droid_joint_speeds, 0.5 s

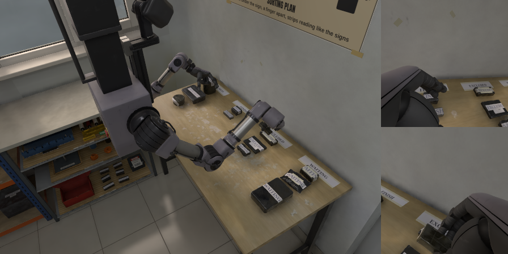R joints 35 -1 90 26 -91 5, 625 -158 152, -12 40 -91, 98 21 -4, 23, tips 15 28 124, 22 66 125, 5 66 125, -12 42 56, -28 40 51. L joints 20 29 118 64 -87 45, 520 223 227, -13 -73 -67, -99 4 15, 96, tips 15 10 123, 26 -102 126, 5 -104 125, -11 -40 66, -27 -37 60. Torso joints 390. Base. Camera -115 -904 1075, 30 69 -66, 88 -47 -9

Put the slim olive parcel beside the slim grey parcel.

[-0.06, -0.03, 0.21, 0.34, -0.07, 0.49, 0.91, 0.002, 0.001, 0.000, 0.000, 0.000, 0.000, 0.000, -0.002, -0.002, 0.000, 0.003, -0.001, -0.001, 0.003, -0.002, 0.08, -0.18, -0.21, 0.21, -0.11, 0.84, 0.00, 0.000, 0.000, 0.000, 0.000, 0.000, 0.000, 0.000, 0.000, 0.000, 0.000, 0.000, 0.000, 0.000, 0.000, 0.000, 0.000, 0.000, 0.000, 0.000]
